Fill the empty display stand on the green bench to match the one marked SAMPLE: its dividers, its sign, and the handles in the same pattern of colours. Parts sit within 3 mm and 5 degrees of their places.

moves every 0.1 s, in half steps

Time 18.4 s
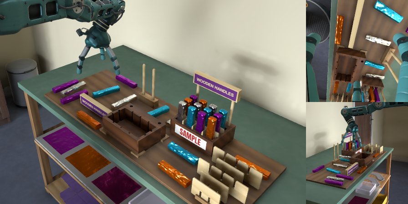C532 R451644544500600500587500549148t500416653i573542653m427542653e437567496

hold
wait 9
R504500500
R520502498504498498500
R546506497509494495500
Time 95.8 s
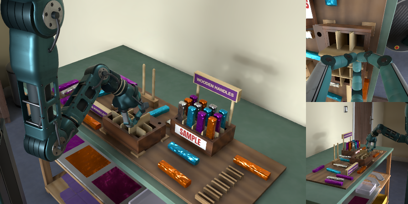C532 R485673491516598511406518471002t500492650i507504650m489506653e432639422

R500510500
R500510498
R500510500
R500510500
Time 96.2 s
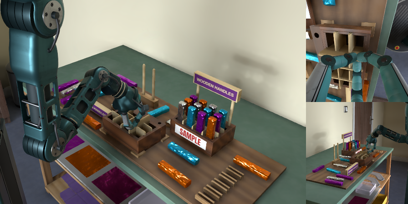C532 R485675491516598511406518471002t500492650i507504650m489506653e431639422

R500510500
R500510500
R500510500
R500510500
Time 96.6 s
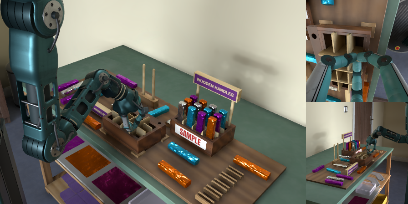C532 R485677491516598511406518471002t500492650i507504650m489506653e431638421

R500510500
R500510500
R500508500
R500504500
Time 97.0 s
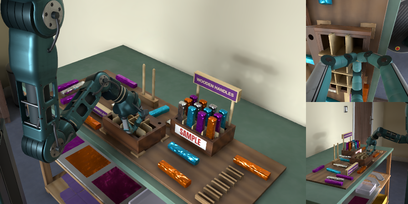C532 R485679491516598511406518471002t500493650i507504650m489506653e431638421

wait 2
R498502500t500506497i491495494m515491490
Rt500499500i498499499m507496495
R498502498t500491502i507504502m498501499
Rt500489503i510506503m495503500
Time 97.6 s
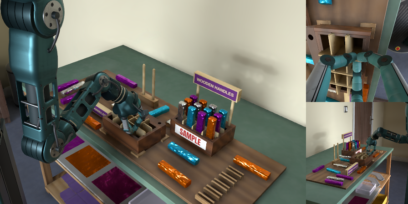C532 R485679491516598511406518471005t500490650i508504650m488507652e431638420

R496500498t500489502i511506503m495503500
R498496496t500494501
R498494496m499501500
R498490498t500497501i501501500
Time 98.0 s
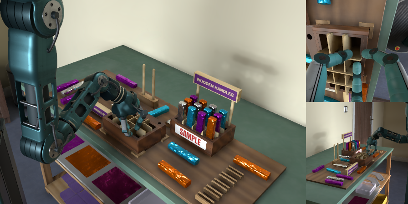C532 R484679490516598511406518471022t500481652i517510652m483510652e431638420

R498486498t500500501i499500500
R498480498t500501500
R500472498
R500468500
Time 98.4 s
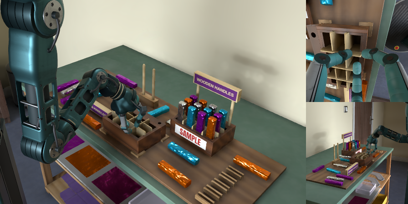C532 R484675489516598511406518471022t500480653i517510653m483510652e431638420

R500478500t500501500
R500492500
hold
hold
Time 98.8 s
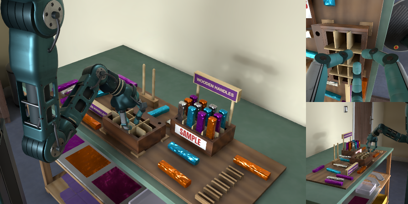C532 R484672490516598511406518471022t500481653i517510652m483510652e431638421

R505492524498500502500
R508482549494498505500
R510476573493498507500
R512472589493496507500
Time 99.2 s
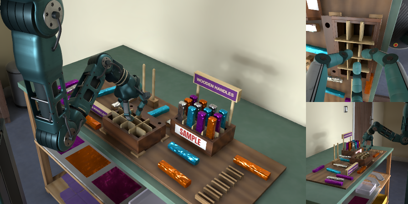C532 R485669499513599508406515469022t500481653i517510653m483510652e437639433

R516468603493496507500
R514464611493494507500
R515462615495494507500
R515462617495494507500
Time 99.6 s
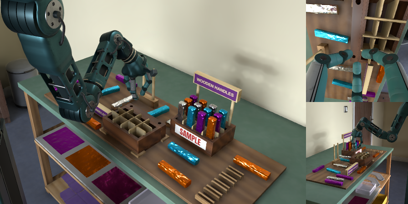C532 R489660525507600503407507465022t500481653i517510653m483510652e446634458

R513464617497494506500
R513464617497496506500
R513464615498496504500
R513464613498494504500
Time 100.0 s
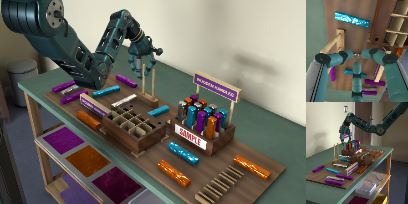C532 R491653551502600499408502461022t500481653i517510653m483510652e454620483

R509468602498494504500
R508472590500496502500
R506478572502496502500
R506482554
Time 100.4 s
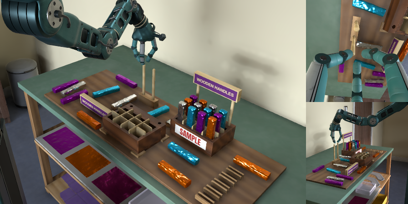C532 R493647569500600498409499458022t500481653i517510652m483510652e457602499

R503490530
hold
hold
hold
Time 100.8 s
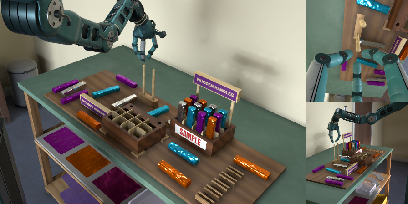C532 R493646571500600499409500458022t500481653i517510652m483510652e458597502

hold
R500516496t500497500i502501500m498501500
R499532494t500495500i503502500m496502500
R499538494502498500500
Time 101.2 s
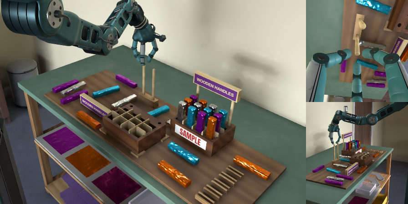C532 R493650570500600499409500458027t500478653i519511652m481511652e458599501

R500536496
R500532498
R500524500
hold
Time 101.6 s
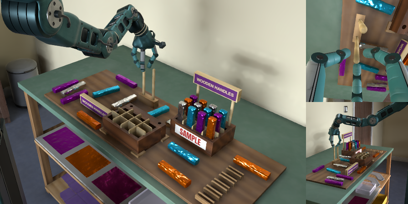C532 R493657570500600500410500457030t500476653i520511653m480512652e458601499

R500504500
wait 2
Rt500503500i497499500m502499500
Rt500506500i496497500m504498500
Rm504498500
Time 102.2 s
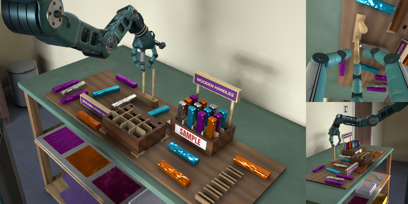C532 R493657570500600500410500457028t500478653i519511653m480511652e458601499

Rt500506500i495497500m504498500
Rt500505500i495497500m504497500
Rt500506500i495497500m504498500
Rt500506500i495497500m504497500
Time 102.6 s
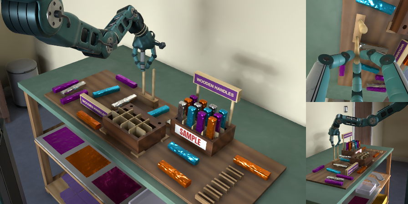C532 R493657570500600500410500457014t500485653i513508653m485508653e458601499

Rt500506500i495497500m505497500
Rt500501499i499499499m501499499
Rt500505497i493496496m507496496
Rt500510494i487492491m513493492
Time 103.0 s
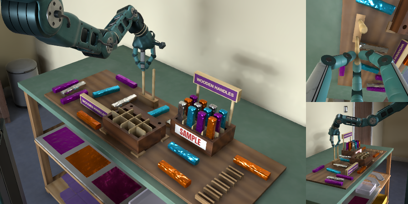C532 R493657570500600500410500457008t500489653i510506653m487507653e458601499

Rt500513493i483490489m517490490
hold
hold
R500498500i485491490
R500492500
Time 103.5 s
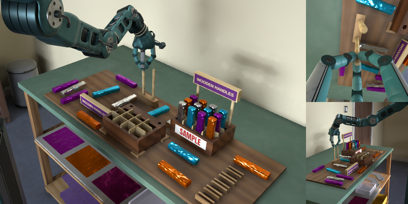C532 R493656570500600500410500457006t500490652i509505652m488507652e458601499

R500484500
R500476500
R500472498
R500466500
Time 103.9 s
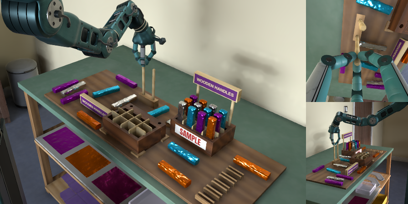C532 R493651570500600500410500457006t500490652i509505652m488507652e458601500

R500462500
R500458500
R500458500
R500462500498500500500
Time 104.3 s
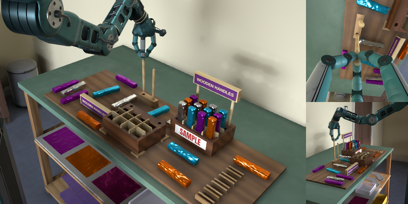C532 R493642570500600500410500457006t500490652i509505652m488507652e458599501

R500468500
R500482500
hold
hold
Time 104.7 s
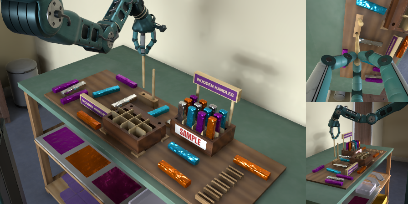C532 R493639570500600499410500457006t500490652i509505652m488507652e458597502

R494494479
R487486453
R480482430500502502500
R477478416
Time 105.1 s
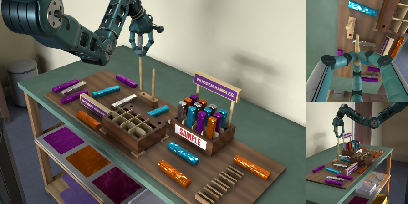C532 R490636559500600500409500458006t500490652i509505652m488507652e457606496

R471476403498500502500
R470478395500500502500
R471490401500500502500
R476504414500498502500
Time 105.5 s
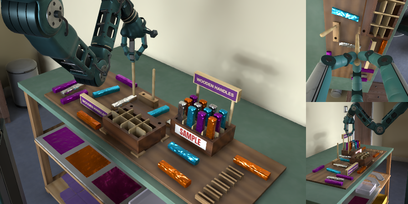C532 R483633538499600502410500457006t500490652i509505652m488507652e453618485

R486526445
R494540479498500502500
R500530496
hold
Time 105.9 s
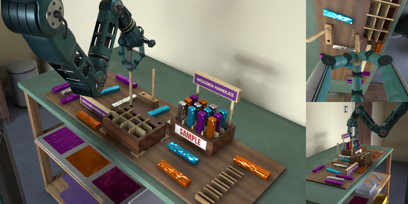C532 R482638533498600502410499457006t500490652i509505652m488507652e452624478

Ri485492491m516490490
hold
hold
R498502498
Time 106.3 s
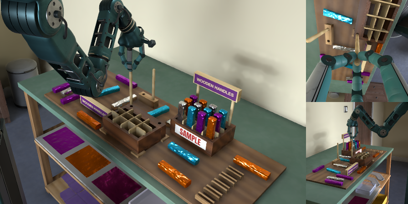C532 R482638533498600502410499457006t500490652i509505652m488507652e452624478

R498506496
R500508498
R500510500
R500510500
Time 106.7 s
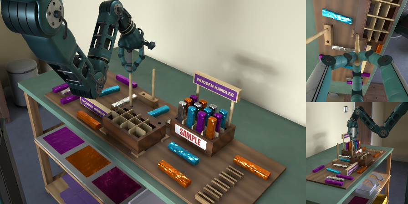C532 R482640533498600501410499457006t500490652i509505652m488507652e451625477

R500510498
R500510500
R500512500i485493491m517490489
R500512500i485493491
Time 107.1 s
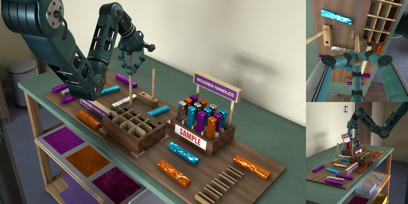C532 R482643533498600502410499457006t500490652i509505652m488507652e451626475

R500510500i485493491
R500510500i485493491
R500510498i485493491
R500510498i485493491
